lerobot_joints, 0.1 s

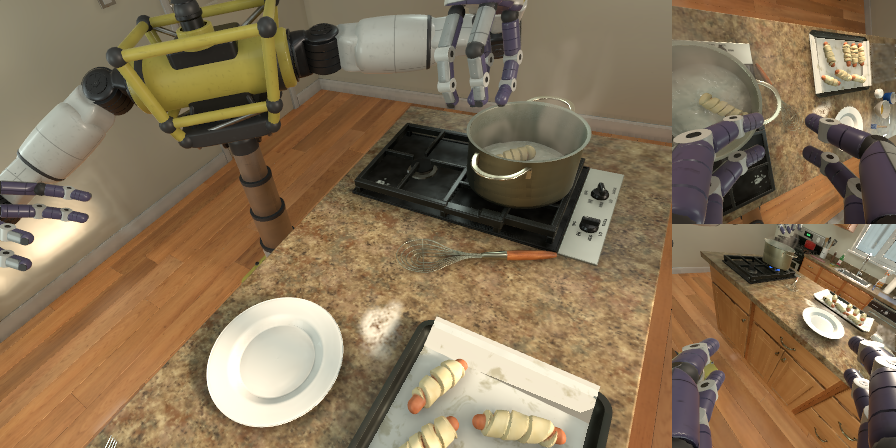R joints 49 51 -16 108 115 -86 35, 636 -290 217, 11 86 -49, 95 6 31, 202, tips 29 -117 235, 29 116 235, -29 116 235, -29 -116 235. L joints 82 76 -34 105 -83 109 -15, 597 641 319, 44 -16 -88, 60 -68 42, 64, tips 29 45 234, 29 -45 234, -29 -45 234, -29 45 234. Torso joints 548. Camera 1332 367 722, -73 -5 -68, 8 98 -16
{"right_j1.pos": 48.9, "right_j2.pos": 51.2, "right_j3.pos": -15.5, "right_j4.pos": 108.4, "right_j5.pos": 114.7, "right_j6.pos": -85.6, "right_j7.pos": 35.4, "right_grip.pos": 100, "right_thumb_x.pos": 29.5, "right_thumb_y.pos": -116.6, "right_thumb_z.pos": 234.7, "right_index_x.pos": 29.5, "right_index_y.pos": 116.3, "right_index_z.pos": 234.7, "right_middle_x.pos": -29.5, "right_middle_y.pos": 116.3, "right_middle_z.pos": 234.7, "right_ring_x.pos": -29.5, "right_ring_y.pos": -116.4, "right_ring_z.pos": 234.7, "left_j1.pos": 82.5, "left_j2.pos": 75.7, "left_j3.pos": -34.1, "left_j4.pos": 105.3, "left_j5.pos": -83.3, "left_j6.pos": 109.5, "left_j7.pos": -15.3, "left_grip.pos": 32, "left_thumb_x.pos": 29.5, "left_thumb_y.pos": 45.2, "left_thumb_z.pos": 234.1, "left_index_x.pos": 29.5, "left_index_y.pos": -44.9, "left_index_z.pos": 234.2, "left_middle_x.pos": -29.5, "left_middle_y.pos": -44.8, "left_middle_z.pos": 234.2, "left_ring_x.pos": -29.5, "left_ring_y.pos": 44.7, "left_ring_z.pos": 234.3, "t1.pos": 548.0}

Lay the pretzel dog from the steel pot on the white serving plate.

{"right_j1.pos": 48.5, "right_j2.pos": 51.2, "right_j3.pos": -15.4, "right_j4.pos": 108.4, "right_j5.pos": 114.6, "right_j6.pos": -85.5, "right_j7.pos": 35.2, "right_grip.pos": 100, "right_thumb_x.pos": 29.5, "right_thumb_y.pos": -116.6, "right_thumb_z.pos": 234.7, "right_index_x.pos": 29.5, "right_index_y.pos": 116.3, "right_index_z.pos": 234.7, "right_middle_x.pos": -29.5, "right_middle_y.pos": 116.3, "right_middle_z.pos": 234.7, "right_ring_x.pos": -29.5, "right_ring_y.pos": -116.3, "right_ring_z.pos": 234.7, "left_j1.pos": 87.4, "left_j2.pos": 75.4, "left_j3.pos": -40.1, "left_j4.pos": 105.9, "left_j5.pos": -85.9, "left_j6.pos": 112.4, "left_j7.pos": -7.8, "left_grip.pos": 32, "left_thumb_x.pos": 29.5, "left_thumb_y.pos": 45.1, "left_thumb_z.pos": 234.1, "left_index_x.pos": 29.5, "left_index_y.pos": -45.1, "left_index_z.pos": 234.1, "left_middle_x.pos": -29.5, "left_middle_y.pos": -45.1, "left_middle_z.pos": 234.1, "left_ring_x.pos": -29.5, "left_ring_y.pos": 45.5, "left_ring_z.pos": 234.1, "t1.pos": 551.0}
